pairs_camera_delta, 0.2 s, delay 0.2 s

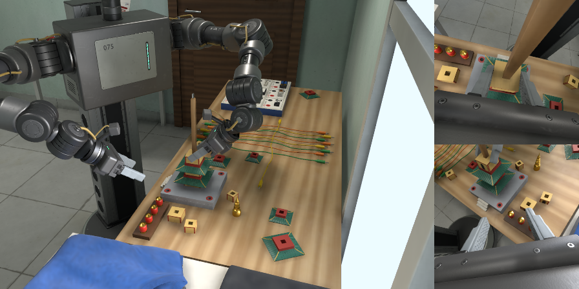R -227 70 1060, 64 39 66, 50 44 -75, 66. L -67 27 1180, -72 47 51, 27 -49 83, 45. Base. Camera 762, 1 -86 -51

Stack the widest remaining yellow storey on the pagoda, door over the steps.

L: position x=+0 y=+0 z=+0 rotation rx=+0.1 ry=+0.0 rz=+0.0 grip=+17 | base forward=+0 left=+0 turn_left=+0.0
